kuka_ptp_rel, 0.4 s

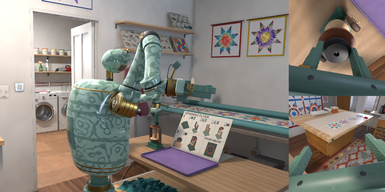R joints 167 4 84 136 -34 -95 60, 237 -613 1327, 82 -56 -12, -52 -82 25, 110. L joints 69 49 -55 87 118 -129 -151, 523 340 1004, 1 0 -100, -75 -67 -1, 52. Torso joints 361. Base. Camera -362 -1344 1411, 42 90 -11, 91 -42 2

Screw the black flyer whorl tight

L: PTP_REL {A1 -1.61, A2 -0.65, A3 2.57, A4 0.33, A5 -0.10, A6 -2.13, A7 -15.71}
L: GRIP(46.4)
